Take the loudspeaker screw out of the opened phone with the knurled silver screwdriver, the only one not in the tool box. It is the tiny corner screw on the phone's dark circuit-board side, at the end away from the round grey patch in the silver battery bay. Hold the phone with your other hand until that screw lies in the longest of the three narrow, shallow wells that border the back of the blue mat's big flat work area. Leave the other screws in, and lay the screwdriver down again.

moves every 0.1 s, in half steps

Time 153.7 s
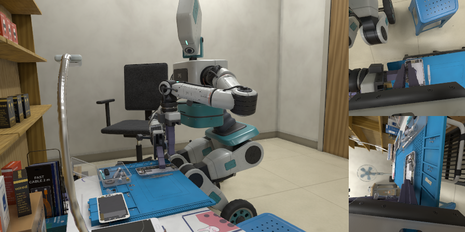C509 R485590496513534407495594534000e473569634 L494581507500600500534500406009e558525469

hold
hold
L500506500500476500500
L500506500500452500500
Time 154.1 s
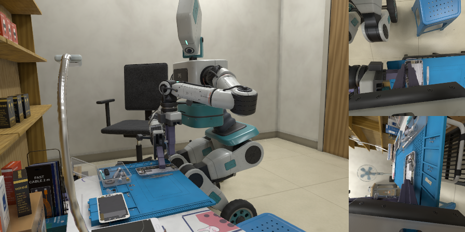C509 R485590496513534407495594534000e473569634 L494581507500600500545500411009e558525469

L500506500502444499500
L500506500502442499500
L500506500500442500500
L500506500500442500500
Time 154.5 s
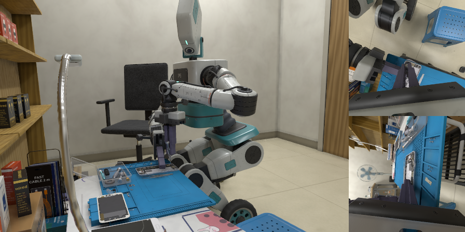C509 R485590496513534407495594534000e473569634 L494581507500600500578500438009e558526469

L500506500500442500500
L500506500500442500500
L500506500500442500500
L500506500500442500500
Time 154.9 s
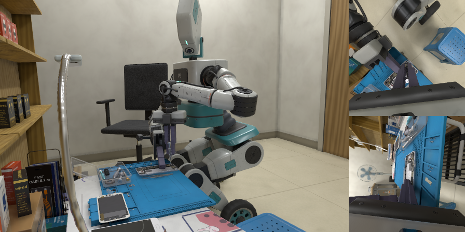C509 R485590496513534407495594534000e473569634 L494581507500600500597500476009e558526469

L500506500500442500500
L500506500500442500500
L500506500500442500500
L500506500500442500500
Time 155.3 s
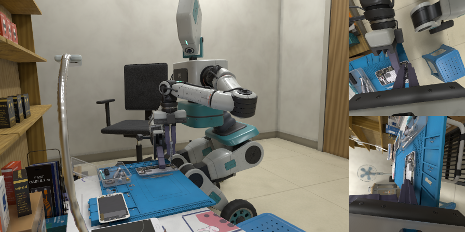C509 R485590496513534407495594534000e473569634 L494581507500600500598500519009e558527469

L500506500500442500500
L500506500502442499500
L500504500502442499500
L501504502500446500500
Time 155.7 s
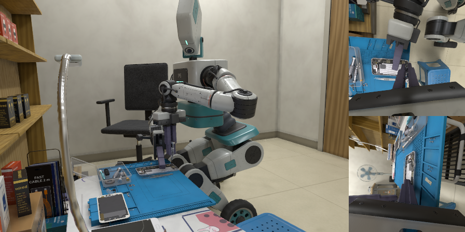C509 R485590496513534407495594534000e473569634 L494581507500600500581500558009e558528469

L501504502500466500500
hold
hold
hold
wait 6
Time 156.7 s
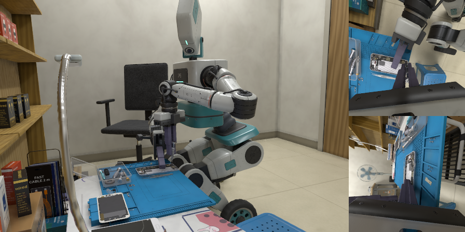C509 R485590496513534407495594534000e473569634 L494581507500600500575500566009e558528470

L500500500
hold
hold
hold
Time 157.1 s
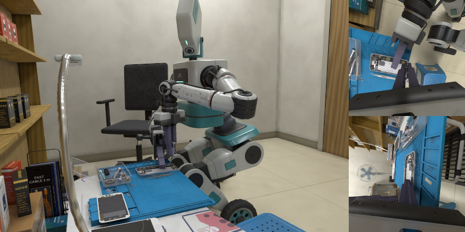C509 R485590496513534407495594534000e473569634 L494581507500600500575499566009e558528470

L499498498
hold
L500498500
L500498500
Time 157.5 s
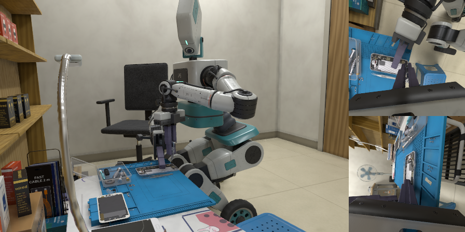C509 R485590496513534407495594534000e473569634 L494580507500600500575500566009e558528470

L500496500
hold
L500498500
L500498500
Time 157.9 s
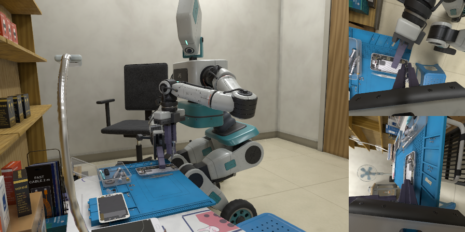C509 R485590496513534407495594534000e473569634 L494580507500600500575500566009e558528469

L498496501
hold
hold
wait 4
L500498500500544500500
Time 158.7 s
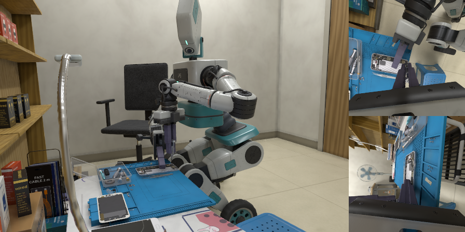C509 R485590496513534407495594534000e473569634 L494579507500600500575500566009e557528470

L499498498501590502500
L497498499501606502500
L497500499500608500500
L499500498500608500500
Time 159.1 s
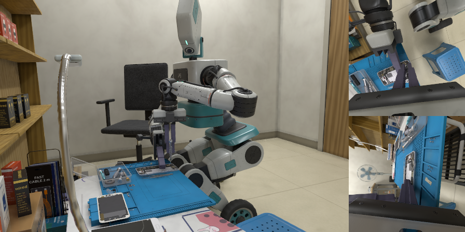C509 R485590496513534407495594534000e473569634 L494579507500600501600500498009e557527469

L499500496500608500500
L497500497498608501500
L497500499500608500500
L500500500500608500500
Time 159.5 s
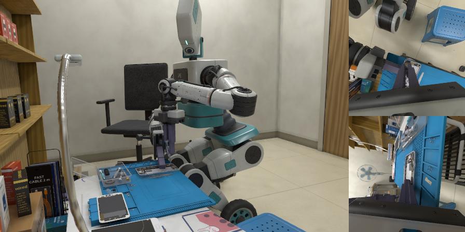C509 R485590496513534407495594534000e473569634 L493579507500600501567500426009e557526469

L500500500500606500500
L500500500500608500500
L500500500500608500500
L500500500501608502500
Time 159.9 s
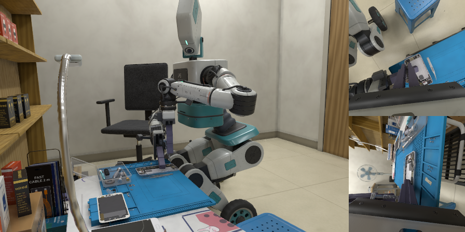C509 R485590496513534407495594534000e473569634 L494579507500600500492500400009e557525469

L500500500501608502500
L500500500500608500500
L500500500498608501500
L500500500500608500500
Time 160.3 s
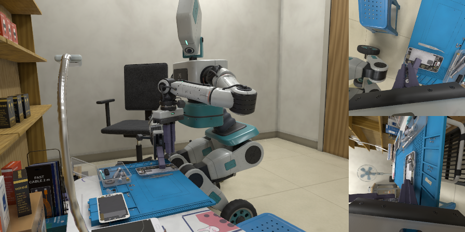C509 R485590496513534407495594534000e473569634 L493579507500600500422500437009e557524468

L500500500500606500500
L500500500500606500500
L502500499501608502500
L502500499501608502500
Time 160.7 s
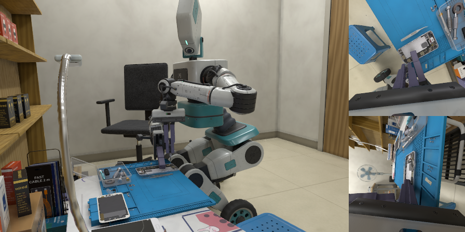C509 R485590496513534407495594534000e473569634 L494579507500600500401500513009e557523468

L500500500500608500500
L498500501500608500500
L500502500500600500500
L500500500500562500500
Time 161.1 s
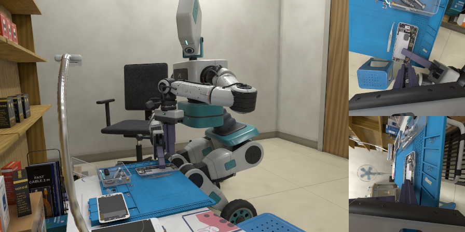C509 R485590496513534407495594534000e473569634 L494579507500600500440500580009e557523468

L500500500500522500500
L501502502
L503504501
L503504501
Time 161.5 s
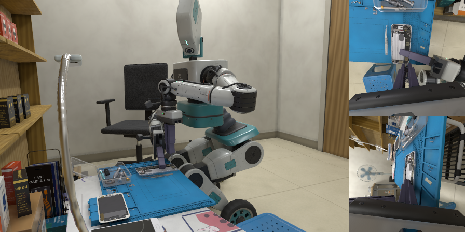C509 R485590496513534407495594534000e473569634 L494579507500600500448500585009e557523468

L501504502
L501502504
L501502504
L503502501
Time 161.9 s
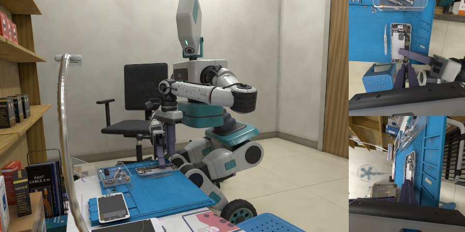C509 R485590496513534407495594534000e473569634 L494580507500600500448500585009e557523468

hold
L500502500
hold
L500502500
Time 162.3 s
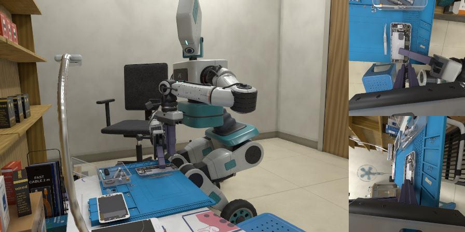C509 R485590496513534407495594534000e473569634 L494580508500600500448500585009e557523468

hold
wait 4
L500502500
hold
L500502500
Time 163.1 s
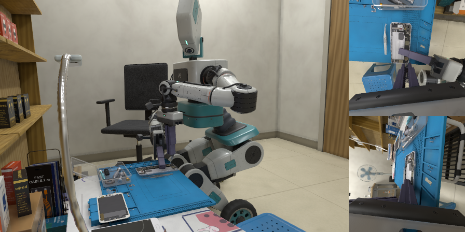C509 R485590496513534407495594534000e473569634 L494581508500600500448500585009e558523468

hold
hold
hold
hold
hold
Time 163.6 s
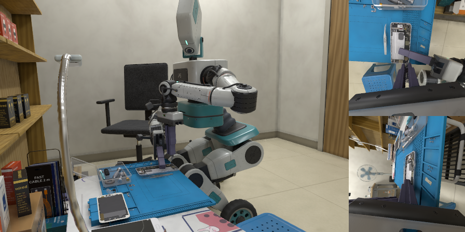C509 R485590496513534407495594534000e473569634 L494581508500600500448500585009e558523468

hold
hold
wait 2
L500498500
hold
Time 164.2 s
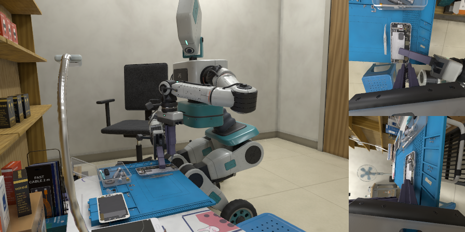C509 R485590496513534407495594534000e473569634 L494581508500600500448500585009e558523468

hold
L500498500
hold
L500498500
L500498500
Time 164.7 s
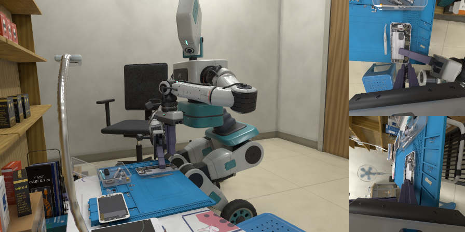C509 R485590496513534407495594534000e473569634 L494580508500600500448500585009e557523468

L500496500
L500496500
L500496500
hold
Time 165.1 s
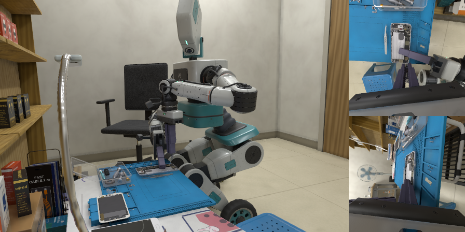C509 R485590496513534407495594534000e473569634 L494579508500600500448500585009e557523468

L500498500
L500498500
hold
hold
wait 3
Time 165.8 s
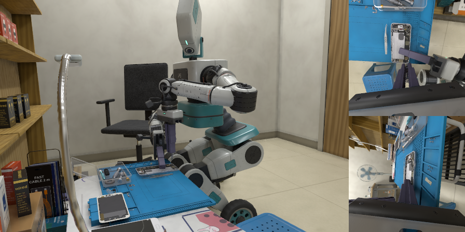C509 R485590496513534407495594534000e473569634 L494579508500600500448500585009e557523468

L506494504507500496500
L513486508514500491500
L519478512521498487500
L525474517526498483500
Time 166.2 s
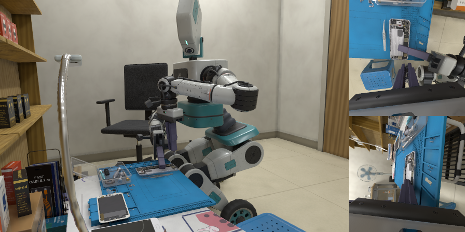C509 R485590496513534407495594534000e473569634 L497576509506599510447495585009e558521468

L529478517529498480500
L532482519529496480500
L531488521529496480500
L531490521530498477500
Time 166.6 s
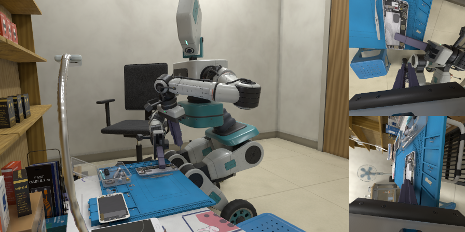C509 R485590496513534407495594534000e473569634 L503572514520593531444485581009e560519468

L531494521530498477500
L532498521529498480500
L532504521529496480500
L532508521531496479500
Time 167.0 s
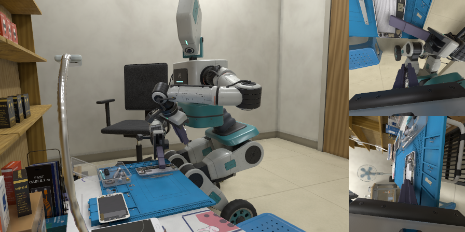C509 R485590496513534407495594534000e473569634 L510571518534579551439477576009e561520468

L533512522531498479500
L533514522529498480500
L534518524529498480500
L534522524529498480500
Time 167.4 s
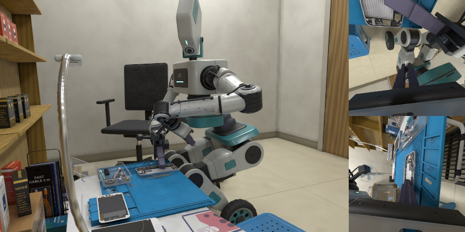C509 R485590496513534407495594534000e473569634 L518574523543559568433470568009e562524469

L531526521525498481500
L525526519522498484500
L520522516517498488500
L517518511512500492500
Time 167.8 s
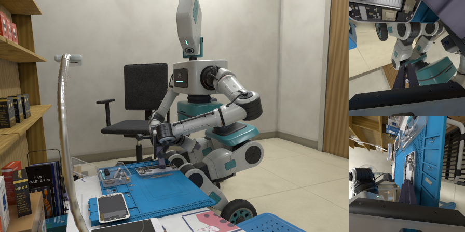C509 R485590496513534407495594534000e473569634 L524580528548540578428467561009e562529471

L508510506505500496500
hold
L499500498500500500500
hold
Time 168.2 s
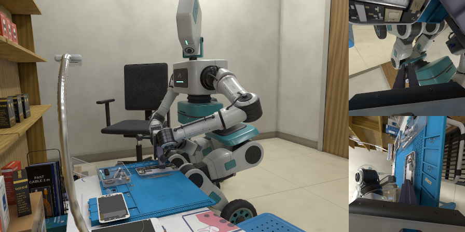C509 R485590496513534407495594534000e473569634 L525581528549537579427467561009e562531471

hold
hold
L500508506495500504500
L500516513490500508500
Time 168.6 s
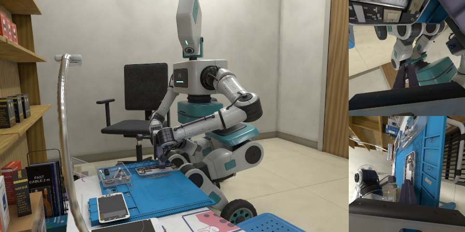C509 R485590496513534407495594534000e473569634 L525582529548540578428467561009e562530471

L500526517483502512500
L501532521477502514500e507482496
L502534525476500517500e507478496
L500532523478500516500e509482497
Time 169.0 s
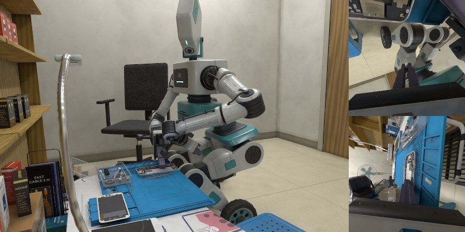C509 R485590496513534407495594534000e473569634 L525589534544557569432470567009e564527470

L500526517485500512500
L499516511490500508500
L501508504495500504500
hold
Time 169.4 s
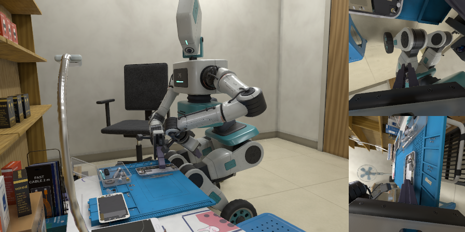C509 R485590496513534407495594534000e473568634 L525592536541564565434471570009e565526470

L500500500
hold
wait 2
L498494494495492491500
L495486487490482484500
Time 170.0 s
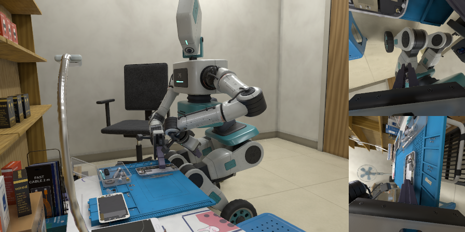C509 R485590496513534407495594534000e473568634 L525591535541563565430476567009e565526470

L493478479487472475500
L490472472485464467500
L490468470481462464500
L490470470481460464500
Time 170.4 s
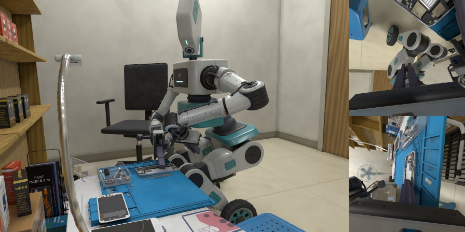C509 R485590496513534407495594534000e473568634 L523585529538562568412503547009e566520469

L488474472483460463500
L486476473484460461500
L486476473484460461500
L489478474484460461500
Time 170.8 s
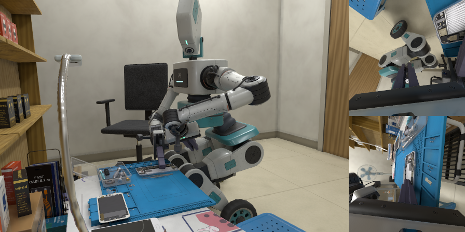C509 R485590496513534407495594534000e473568634 L520580523534560572407533516009e568516469

L487480475484460461500
L487482475484460461500
L487484475486460460500
L485486475486460460500
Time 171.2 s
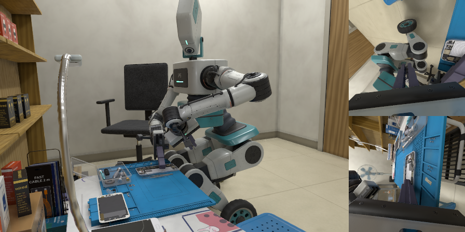C509 R485590496513534407495594534000e473568634 L517576518529559575422560484009e569513468

L485486475488460460500
L486488477488460460500
L486490477488460458500
L486490477490460457500
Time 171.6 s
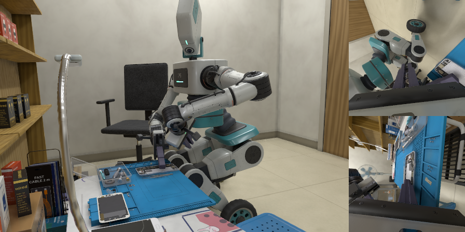C509 R485590496513534407495594534000e473568634 L514573513524558578453577458009e569512468

L486494477490460459500
L486496477490460459500
L484496478492460458500
L485498480494460458500
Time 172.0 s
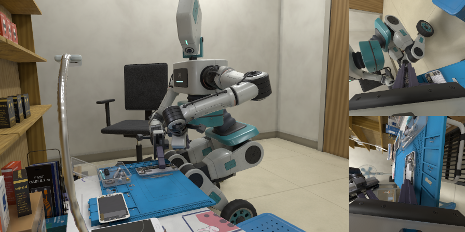C509 R485590496513534407495594534000e473568634 L510572508518556581494583444009e569512468

L485500480494460458500
L483500481494462458500
L483502481494462458500
L483506482496460457500
